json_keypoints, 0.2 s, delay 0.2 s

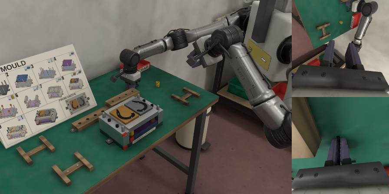R 672 -113 12, 0 1 -100, 66 -75 0, 6. L 464 197 312, 31 -64 -71, 30 -64 71, 28. Base. Camera 788 1054 754, -14 -82 -56, -99 16 1
{"right": {"points": [671.8, -113.3, 132.3, 663.4, -102.9, 12.3, 680.3, -122.3, 12.2]}, "left": {"points": [427.3, 273.7, 396.9, 471.1, 181.9, 328.8, 456.6, 212.8, 294.9]}, "base": [0.0, 0.0, 0.000]}

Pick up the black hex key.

{"right": {"points": [671.9, -114.1, 176.0, 665.4, -105.7, 56.0, 678.8, -121.1, 56.0]}, "left": {"points": [427.3, 273.7, 396.8, 471.1, 181.9, 328.7, 456.7, 212.8, 294.8]}, "base": [-0.1, 0.2, 0.000]}
